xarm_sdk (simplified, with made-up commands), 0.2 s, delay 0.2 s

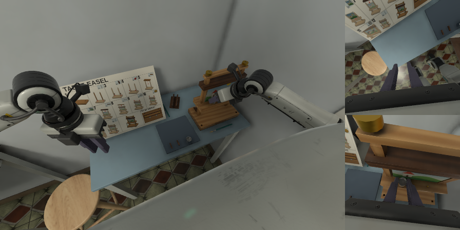R 479 -399 878, 56 0 -83, 0 -100 0, 26. L 401 129 927, 0 0 -100, -38 -92 0, 30. Base. Head -23 53. Camera 138 -29 1352, 56 -24 -80, -39 -92 0
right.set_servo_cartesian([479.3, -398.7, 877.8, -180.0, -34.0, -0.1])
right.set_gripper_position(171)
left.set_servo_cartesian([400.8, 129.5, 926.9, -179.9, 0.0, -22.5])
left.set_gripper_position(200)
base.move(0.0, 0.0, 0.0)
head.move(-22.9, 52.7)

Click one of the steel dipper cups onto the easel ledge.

right.set_servo_cartesian([478.5, -399.3, 870.8, -179.9, -34.0, -0.1])
right.set_gripper_position(0)
left.set_servo_cartesian([401.0, 129.4, 926.8, -179.9, 0.0, -22.5])
